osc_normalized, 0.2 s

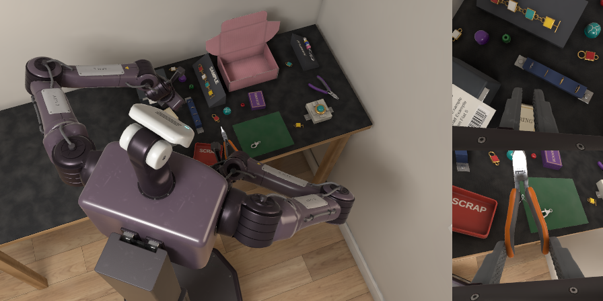R 377 -82 119, 68 -2 -73, 43 -80 42, 53. L 546 185 106, 43 -10 -90, -45 -88 -12, 14. Base. Camera -263 -248 1521, 43 13 -90, 33 -95 2

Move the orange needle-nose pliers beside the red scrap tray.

[-0.205, 0.203, -0.068, -0.003, 0.001, 0.081, 0.21, 0.062, -0.021, -0.060, 0.080, 0.147, -0.130, 0.75, 0.000, 0.000, 0.000]
